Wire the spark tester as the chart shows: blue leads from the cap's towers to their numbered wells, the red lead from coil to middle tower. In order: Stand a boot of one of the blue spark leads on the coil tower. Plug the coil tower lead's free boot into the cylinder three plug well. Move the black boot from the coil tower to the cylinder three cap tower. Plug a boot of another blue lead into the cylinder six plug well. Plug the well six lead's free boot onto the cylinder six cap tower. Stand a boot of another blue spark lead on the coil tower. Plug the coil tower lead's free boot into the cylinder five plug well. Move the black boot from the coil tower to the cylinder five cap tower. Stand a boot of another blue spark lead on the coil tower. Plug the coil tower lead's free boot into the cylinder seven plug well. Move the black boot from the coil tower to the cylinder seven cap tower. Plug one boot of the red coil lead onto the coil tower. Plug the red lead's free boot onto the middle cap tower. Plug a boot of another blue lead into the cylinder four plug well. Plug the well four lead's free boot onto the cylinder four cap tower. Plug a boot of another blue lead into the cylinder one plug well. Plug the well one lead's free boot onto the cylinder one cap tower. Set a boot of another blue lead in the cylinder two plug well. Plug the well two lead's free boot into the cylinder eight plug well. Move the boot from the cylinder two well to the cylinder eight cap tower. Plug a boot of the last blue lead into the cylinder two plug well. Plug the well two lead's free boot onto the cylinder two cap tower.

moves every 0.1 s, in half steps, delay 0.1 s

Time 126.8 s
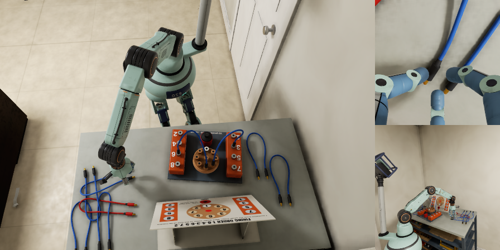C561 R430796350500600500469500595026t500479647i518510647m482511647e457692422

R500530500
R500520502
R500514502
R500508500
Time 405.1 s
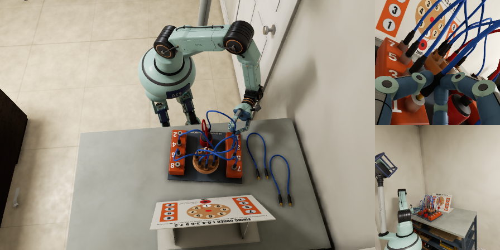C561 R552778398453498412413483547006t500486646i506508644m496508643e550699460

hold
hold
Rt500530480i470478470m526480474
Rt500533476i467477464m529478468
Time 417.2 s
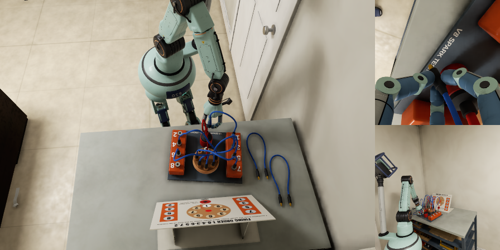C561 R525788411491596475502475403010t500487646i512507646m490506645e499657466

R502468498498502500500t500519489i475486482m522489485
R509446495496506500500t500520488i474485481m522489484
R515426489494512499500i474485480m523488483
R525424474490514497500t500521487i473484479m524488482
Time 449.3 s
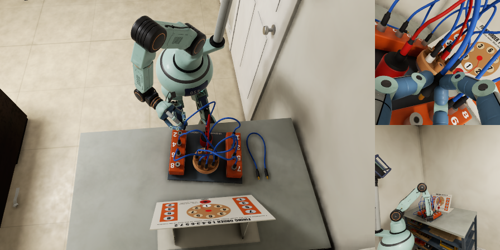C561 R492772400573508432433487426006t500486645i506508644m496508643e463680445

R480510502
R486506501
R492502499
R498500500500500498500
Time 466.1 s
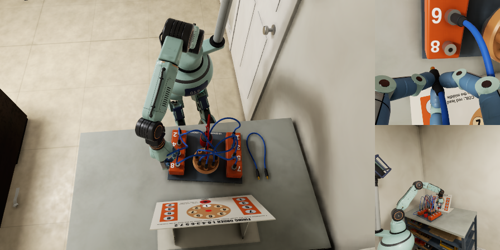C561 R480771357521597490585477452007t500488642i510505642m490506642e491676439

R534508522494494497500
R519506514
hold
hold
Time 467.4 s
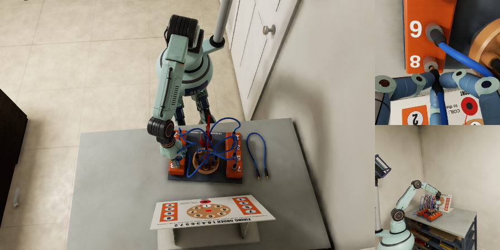C561 R488777361521597489587476457007t500488642i509506642m490505642e494674441

R500508496
R500508498
R500508500
R502508500
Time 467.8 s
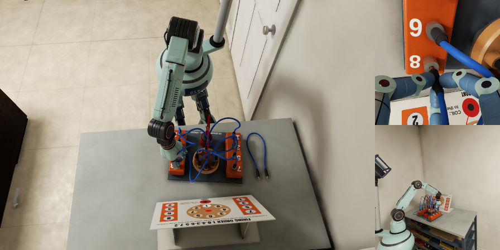C561 R488778360521597489587477457007t500488642i509506642m490505642e494675440

R502508502
hold
R500506500
hold
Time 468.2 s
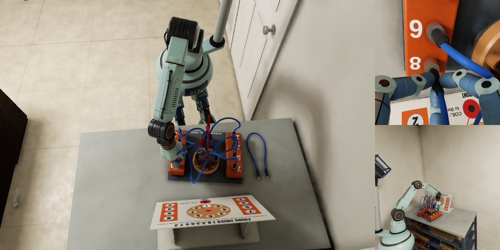C561 R488779360521597489587477457007t500488642i509506642m490505642e494675439

hold
hold
R502508500
R500514500
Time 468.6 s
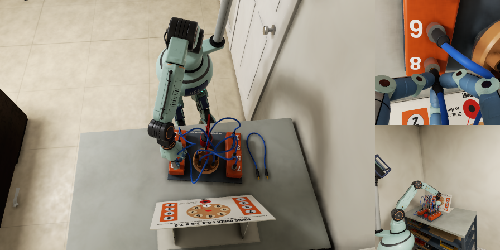C561 R488779360521597489587477457007t500488642i509506642m490505642e494675439

R500518500
R500522500
R502524500
R502524500
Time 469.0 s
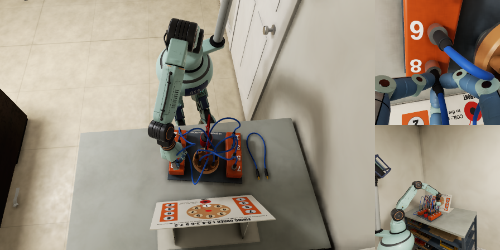C561 R488781360521597489587477457007t500488642i509506641m490506642e494676438

R502530500
R502534498
hold
hold
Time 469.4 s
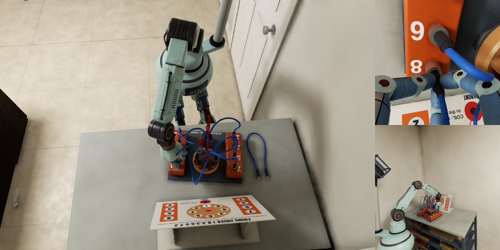C561 R488782360521597488587476457007t500489641i509507641m490506641e494676438

R502520498
R500508498t500526481i468480469m534480468
R500506498t500518489i476485481m525485480
Rt500500499i496497498m505497497
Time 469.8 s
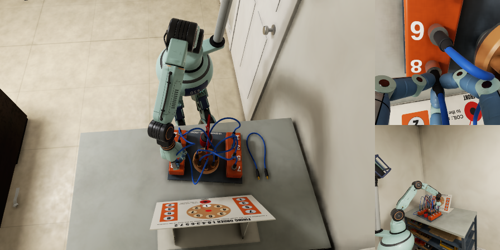C561 R488781360521597489587477457007t500488642i509506641m490506642e494676439

Rt500486504i512506504m488507504
R500508500t500484505i515508505m486509505
Rt500485505i516508505m484509505
Rt500495501i513506503m493504502
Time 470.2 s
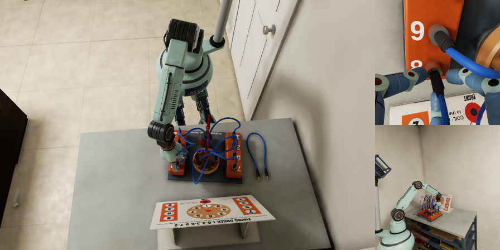C561 R488782360521597489587477457032t500474646i519512645m480512646e494676438

Ri509504502m499501500
Rt500502500m501499500
Rt500501500i503501501
R500500500i501500500
R496490502i499499500
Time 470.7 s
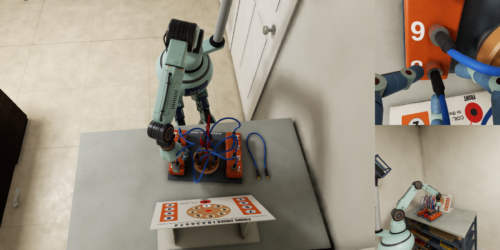C561 R488782360521597489587476457043t500473647i529517648m476514647e494676438

R489480507i498498499
R474472515i498498499
R457470524i498498499
R438470534
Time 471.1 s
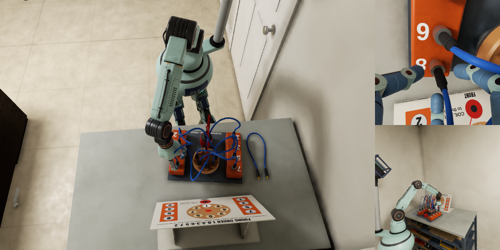C561 R485778362521597489587476457041t500473647i526516647m476514647e493674441

R427468543i499497500
R434468557500504500500
R447470563500510500500i499499500
R472484541500508500500
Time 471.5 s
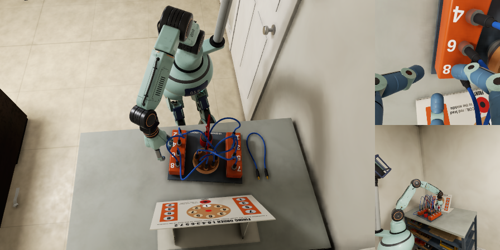C561 R471772371521597488587476456040t500473647i525513647m476514647e488668448

R490496515
hold
hold
hold
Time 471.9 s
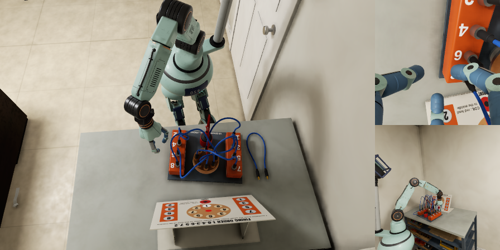C561 R467769377520597487585476453039t500473647i524513647m476514647e488666452

R501492546498512498500t500503499i495498498m505497498
R502484595496526496500t500514494i481490491m519490491
R508478619496534496500t500506498i492496497m508495497
R512482616496534496500t500515494i482490490m518490490
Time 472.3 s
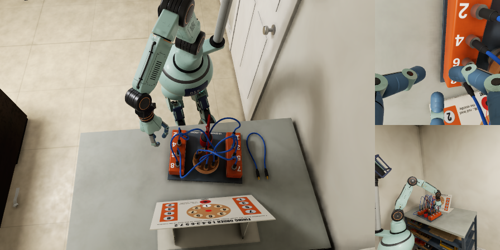C561 R467768386521597484580474445026t500478645i518510644m482510644e490660460

R524490601497532494500t500493504i509505505m491505505
R538496580499528494500t500492504
R556502542498522496500
R566506505498516496500
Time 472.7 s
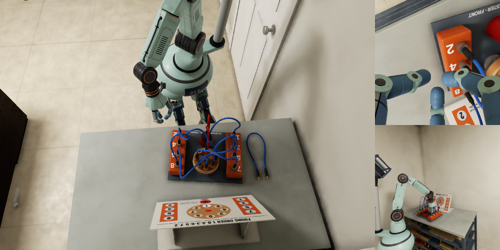C561 R472765408520595476563469429022t500479646i515509645m484509645e499652479

R559506478
R542504468502502498500
R522502478
hold
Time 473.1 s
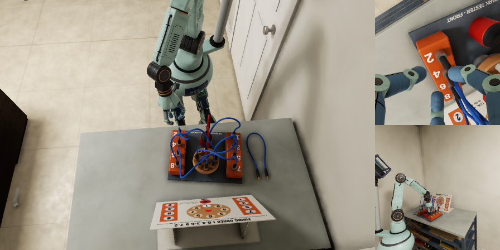C561 R484766406519595474557468424032t500476647i521512647m479512647e503651481

hold
hold
R500500498
hold
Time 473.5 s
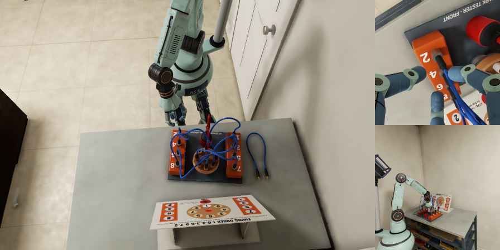C561 R485766405520595474557468424032t500476647i521512647m479512647e503651481

R505506494
R510520485
R514532479
R514538477
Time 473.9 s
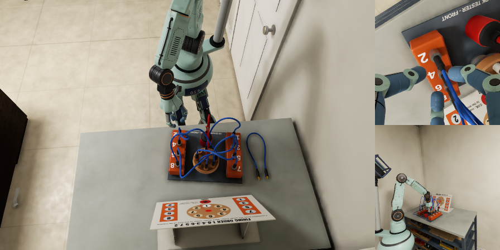C561 R486768404520595474557468424032t500476647i521512647m479512647e502652478

R514540481
R511538487
R507530491
R505522494
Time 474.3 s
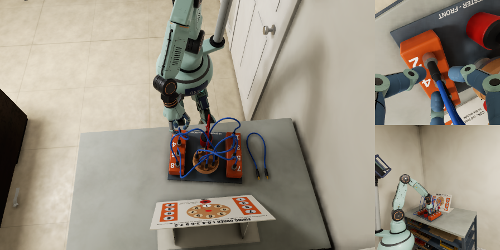C561 R489777399520595475557468424032t500476647i521512647m479512647e500655470

R502514496
hold
R500500500
Rt500506500i495497500m505497500
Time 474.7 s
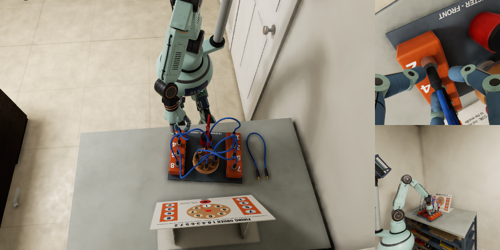C561 R490780398520595474557468424032t500476647i521512647m479512647e499656467

Rt500512500i490494500m511494500
Rt500508500i494497500m506497500
Rt500509495i487493493m513493493
Rt500521486i475486480m525486480
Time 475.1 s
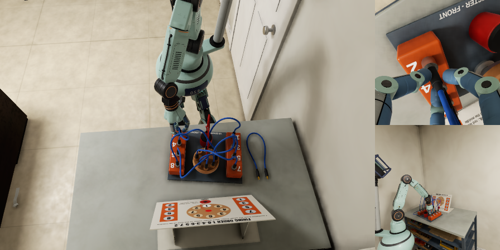C561 R490780399520595474557468424016t500483647i513508647m487508647e500656468

Rt500532476i465480465m535480465
Rt500533475i465479463m535480464
Rm533480466
R502496498
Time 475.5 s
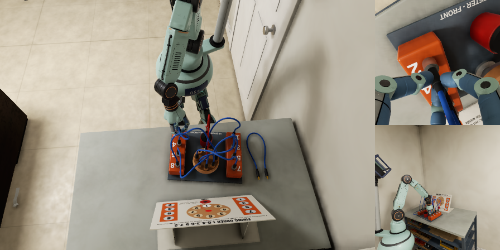C561 R490780399520595475557468424008t500486644i510506643m492506643e499656467

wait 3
R502486498
R502474498
R502466498
R502468498
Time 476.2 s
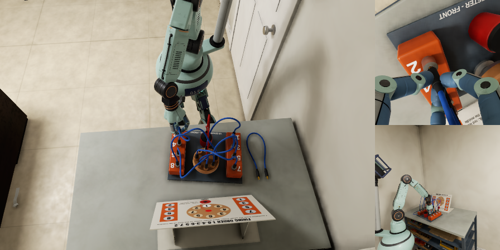C561 R490778399520595475557468424008t500486644i510507643m492506643e500655469

R500476500t500531477i467478466
R498480500
R498488500
R500494500
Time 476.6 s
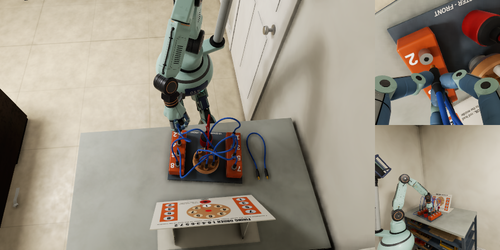C561 R490773399520595475557468424007t500486644i509507642m492505643e501654473

hold
R500500500
hold
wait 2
Ri468477466
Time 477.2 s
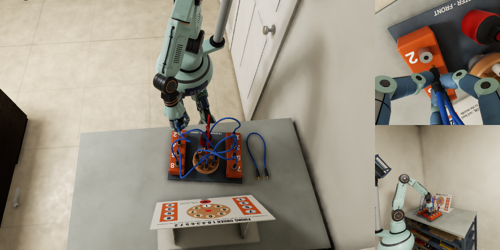C561 R490772399520595475557468424007t500486644i509507642m492505643e501654473

R498500498
hold
R500500500
hold
R502492502498502500500
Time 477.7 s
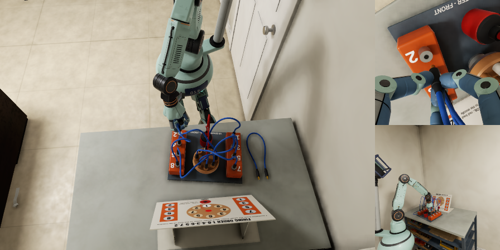C561 R490772398520595475557468424007t500486644i509506642m492505642e501654473

R502480502
R511470507502506500500t500531476i468477466m532480467
R529466515504514500500
R551470528504520502500
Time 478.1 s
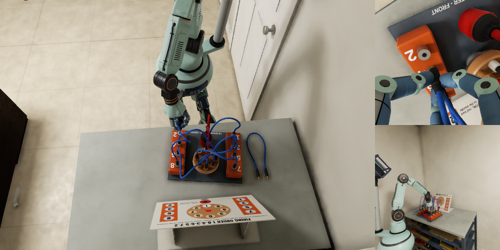C561 R491768399519595474555468423007t500486644i509506642m492505642e503652477

R572482542504524502500
R588494543504526502500
R595502532504526502500
R599508512504526502500t500532476i465479464m534480464
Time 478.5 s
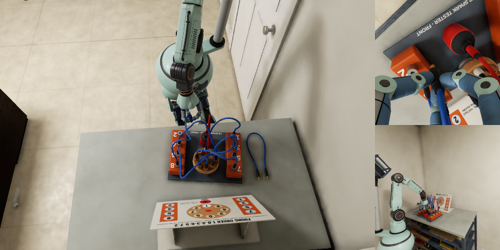C561 R505764407513596474542471414007t500486644i509506642m492505643e507650490

R602510491504526500500
R596508470502526500500
R583506454502526500500
R563502436502528500500
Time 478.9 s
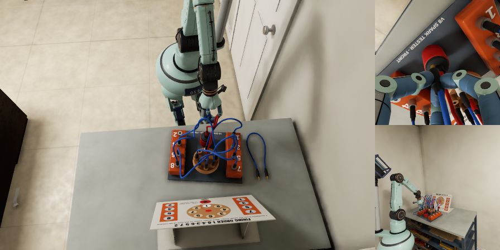C561 R526766406505597475525474407007t500486644i509507642m492505643e509650487

R535498415502528502500
R512494405500524502500
R496494407498522502500
R482496420498518502500
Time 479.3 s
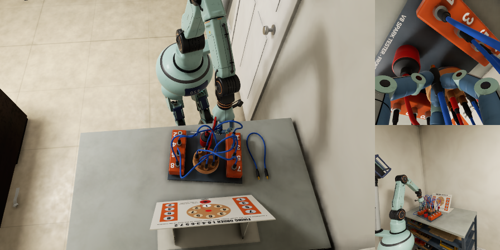C561 R535766389499597476506476403007t500486644i509507642m492505643e514655472

R470502437500514502500
R465504452500510502500
R468504464498506500500
R478504478498504500500
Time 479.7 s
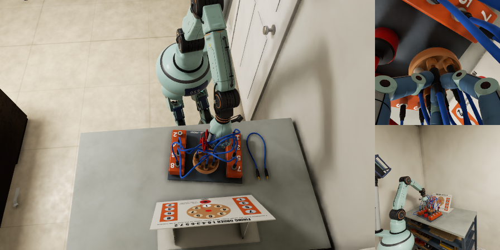C561 R530766374495597476495476403007t500486644i509507642m492505642e515660461

R489502489
hold
hold
hold
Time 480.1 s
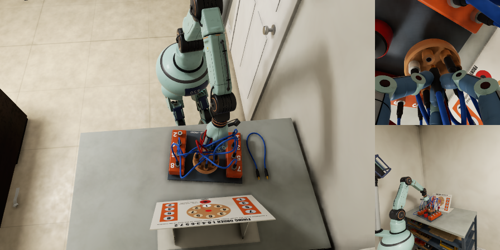C561 R527766372494597475493475404007t500486644i508507642m492504642e515661459

R502510500506498503500
R506522501510498505500
R502522498508498505500
R498516498
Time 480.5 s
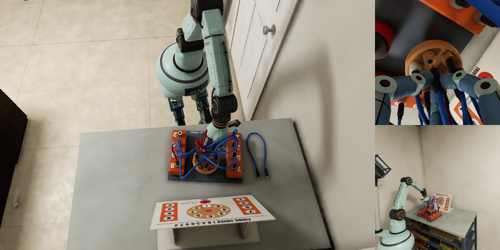C561 R527768372492597477493477403007t500486644i508507642m492505643e516662458

R496512500
R496510500
R498512500
R502512500
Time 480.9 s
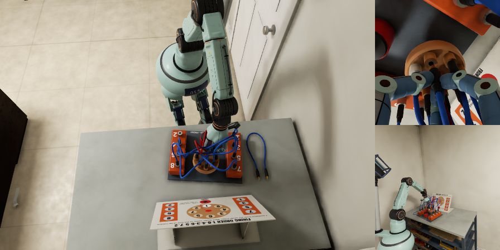C561 R526770371491597478494478403007t500486644i508507642m492505643e516663456

R502512500
R502512502
hold
hold
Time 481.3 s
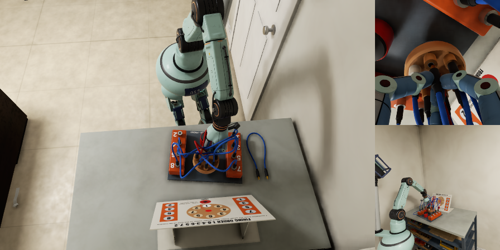C561 R527771371491597478494477403007t500486644i508507642m492505642e516663456

hold
R500502500
R500492500
R500482500
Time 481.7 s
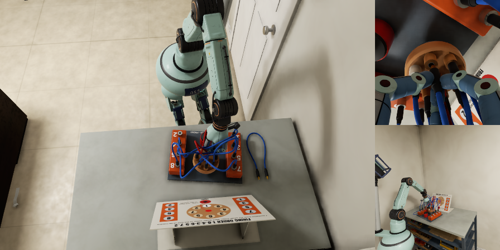C561 R527771371491597478494478403007t500486644i508507642m492505643e516663456

R500478500
R500484500
hold
hold
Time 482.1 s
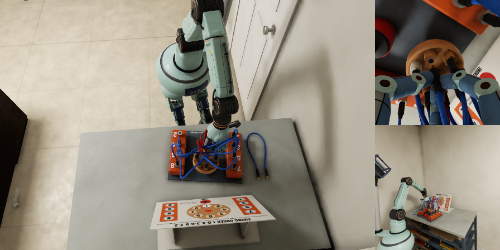C561 R527768372491597479494478403007t500486644i508507642m492505642e516662457

hold
R502504500502498500500
R504512504
R502514502
R498512500
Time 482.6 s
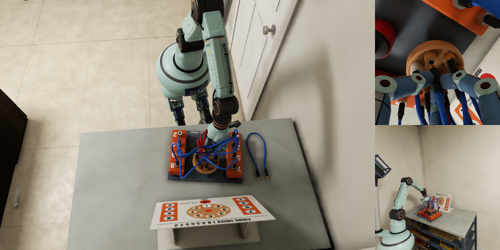C561 R527769372491597479494478403007t500486644i508507642m492505643e516662457

R496510498
R496510498
R498510500
R500510500
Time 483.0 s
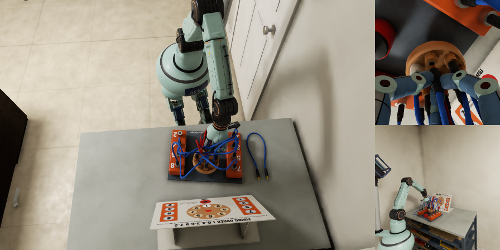C561 R527770372491597479494478403007t500486644i508507642m492505643e516663456

R500512502
R500510502
R500510502
hold
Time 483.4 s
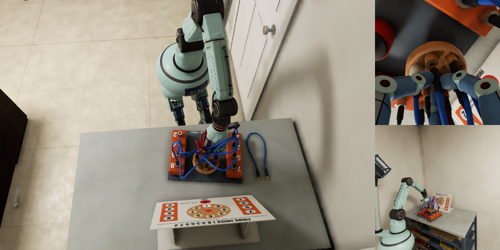C561 R526771372491597479494478403007t500486644i508507642m492505643e516663456

hold
R500510498
R498516498
R498518498
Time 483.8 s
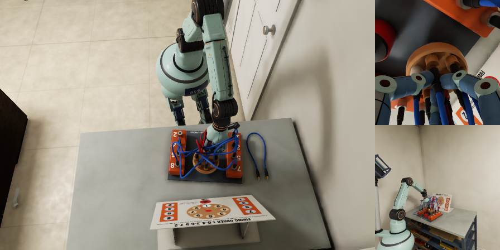C561 R527772372491597479494478403007t500486644i508507642m492505643e516663455

R498518498
R498522498502500500500
R498524498
R498528498
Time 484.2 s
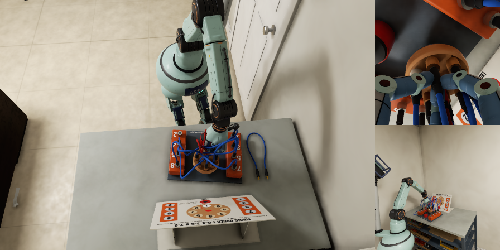C561 R526774372491597479494479402007t500487644i508507642m492505642e516664454

R498528498
R498526498
hold
hold
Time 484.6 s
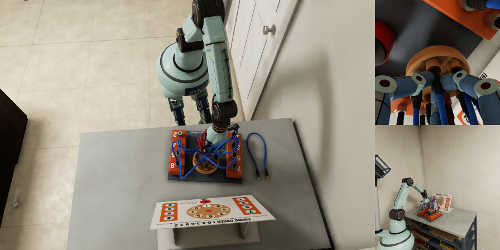C561 R527775372491597479494478403007t500487643i508508642m492505642e517664454

R498514498
R496506498t500531478i467478467m534480466
R496506498t500522486i475483479m526485478
R498506498t500504497i495495496m505497496
Rt500490502i512504504m488507503
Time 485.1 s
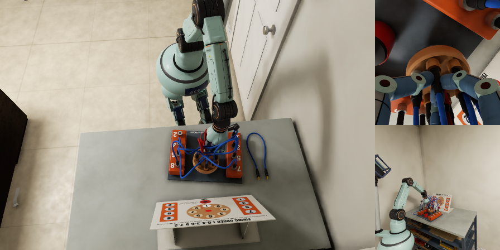C561 R527774372491597480494479402007t500486644i508507642m492505642e516664454

Rt500488503i515506505m486509504
Rt500488503i516507505m484509505
Rt500495501i507504502m487508503
Rm489507502
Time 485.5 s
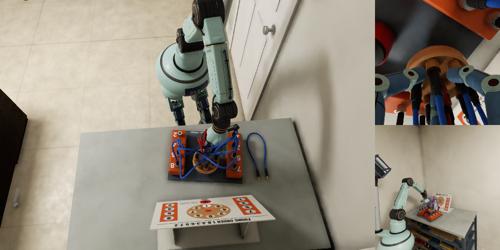C561 R527775372491597479494479402031t500474647i521512647m482510645e517664454

Rt500501500i499500500
Rt500501500m493506502
R496496498
R498488502
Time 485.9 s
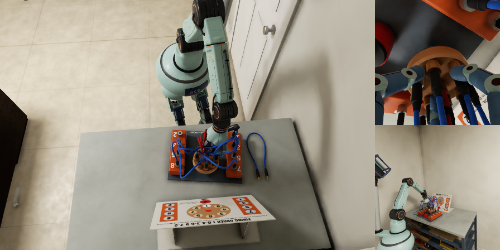C561 R527775372490597479494479403037t500474647i523513647m477512646e517664454

R501478508m495506501
R509470525m496505500
R518466544m496504500
R523470567m496503500
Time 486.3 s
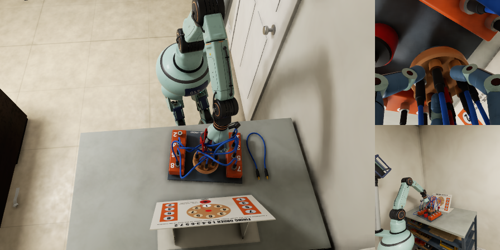C561 R527773373491597479494479402038t500474647i523513647m476514648e516662457

R527478585m497501500
R525486603
R521494603m502496499
R511498566m504496499
